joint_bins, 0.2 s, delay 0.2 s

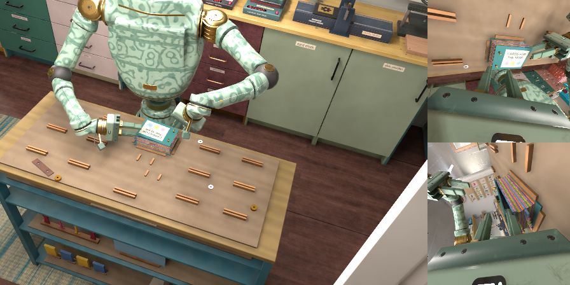R joints 33 27 -49 88 140 -74 28, 382 9 87, -24 96 -16, -5 -17 -98, 32. L joints 83 50 -82 102 143 -102 68, 412 179 170, -32 -37 -87, -16 -89 43, 30. Torso joints 358. Base. Camera 1431 346 1166, -70 -2 -72, -13 99 10

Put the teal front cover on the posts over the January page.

128 130 129 128 130 126 128 74 128 128 128 128 128 128 128 69 128 128 128 128
